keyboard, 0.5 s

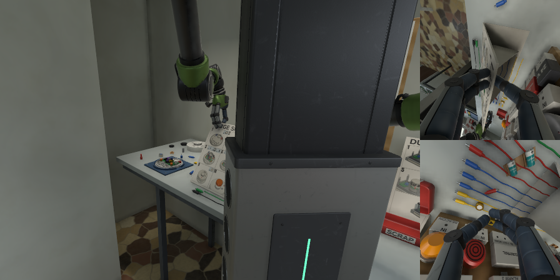R 405 343 688, 0 96 26, -98 -5 18, 0, tips 0 -9 146, 12 6 146, -12 11 147. L 48 220 1031, -3 89 -45, 65 36 67, 2, tips 0 11 145, 12 -8 146, -12 -7 147. Base. Camera 474, 0 27 96, 100 -1 0

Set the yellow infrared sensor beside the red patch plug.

R> x1 L> z17 thumb 0 7 0 index 0 -8 0 middle 0 -9 0
